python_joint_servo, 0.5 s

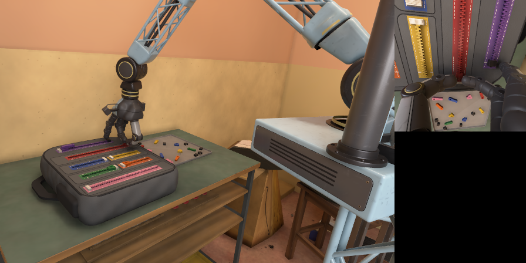R joints -33 48 7 97 -13 30 28, 638 438 817, 9 4 -100, 93 35 10, 9, tips 0 -19 157, 30 95 176, 0 13 161, -30 95 176. Torso joints 501. Base. Camera -307 629 1184, 85 -44 -30, -43 -90 9
arm.servo_j([-0.570, 0.836, 0.122, 1.697, -0.232, 0.526, 0.483])
arm.gripper.move(0.009)
arm.move_thumb(0.000, -0.019, 0.157)
arm.move_index(0.030, 0.095, 0.176)
arm.move_middle(0.000, 0.013, 0.161)
arm.move_ring(-0.030, 0.095, 0.176)
torso.move(0.501)
base.move(0.000, 0.000, 0.000)

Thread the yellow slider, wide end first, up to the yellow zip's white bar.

arm.servo_j([-0.443, 0.764, 0.194, 1.755, -0.269, 0.544, 0.283])
arm.gripper.move(0.013)
arm.move_thumb(0.000, -0.020, 0.159)
arm.move_index(0.030, 0.121, 0.160)
arm.move_middle(0.000, 0.017, 0.160)
arm.move_ring(-0.030, 0.123, 0.159)
